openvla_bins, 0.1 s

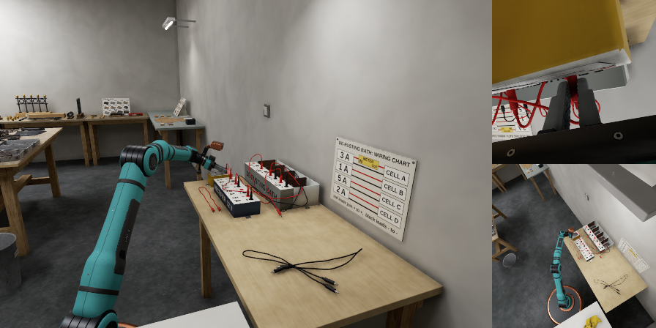R -125 36 1743, 90 41 14, -2 -29 96, 11. Camera 619, 1 -96 -28

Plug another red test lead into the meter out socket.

127 128 128 128 128 127 55
